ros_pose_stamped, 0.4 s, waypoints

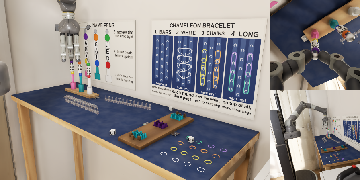R 647 268 183, 0 0 -100, -66 -75 0, 10, tips 0 -17 176, 30 94 176, 0 16 178, -30 100 175. Base. Camera -156 -706 336, 78 57 -26, 59 -81 0
pose: {position: {x: 0.6475, y: 0.2676, z: 0.1827}, orientation: {x: -0.935, y: 0.354, z: 0.002, w: 0.000}}
gripper: {position: 0.0097}
thumb: {thumb_x: 0.0000, thumb_y: -0.0174, thumb_z: 0.1757}
index: {index_x: 0.0303, index_y: 0.0942, index_z: 0.1765}
middle: {middle_x: 0.0000, middle_y: 0.0156, middle_z: 0.1776}
ring: {ring_x: -0.0303, ring_y: 0.1000, ring_z: 0.1745}
base: {forward: 0.0000, left: 0.0000, turn_left: 0.000}

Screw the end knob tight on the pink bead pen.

pose: {position: {x: 0.6470, y: 0.2672, z: 0.1834}, orientation: {x: -0.704, y: 0.710, z: 0.003, w: -0.001}}
gripper: {position: 0.0000}
thumb: {thumb_x: 0.0000, thumb_y: -0.0086, thumb_z: 0.1724}
index: {index_x: 0.0303, index_y: 0.0949, index_z: 0.1764}
middle: {middle_x: 0.0000, middle_y: 0.0027, middle_z: 0.1725}
ring: {ring_x: -0.0303, ring_y: 0.0996, ring_z: 0.1747}
